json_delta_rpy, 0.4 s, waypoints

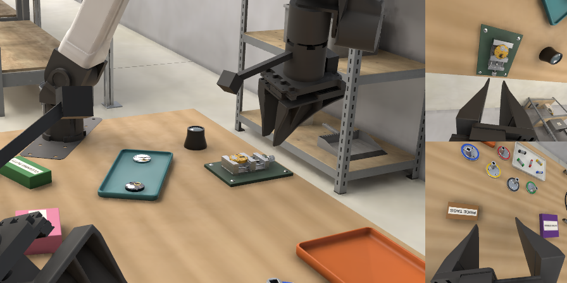R 313 -312 113, 58 18 -79, 76 -47 45, 75. L 395 245 55, -3 23 -97, -61 77 20, 26. Camera 450 -722 397, -13 93 -35, 99 16 4

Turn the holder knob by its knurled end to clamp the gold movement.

{"left": {"position": {"x": 1.9, "y": 0.1, "z": -5.4}, "rotation": {"roll": 1.0, "pitch": 0.2, "yaw": -0.6}}}
